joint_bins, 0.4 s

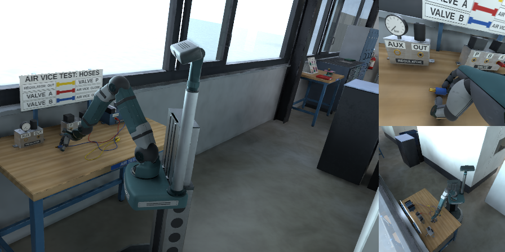R joints 46 29 121 -16 44, 478 -386 -3, 49 9 -87, 18 -98 0, 15, tips 17 26 107, 17 68 108, 6 44 74. Torso joints 544. Base. Camera 319 1305 861, -30 -88 -36, -95 27 15

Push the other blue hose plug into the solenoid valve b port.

128 128 128 128 128 18 128 128 128 128 124 128 128 128 128 128 128 128 128
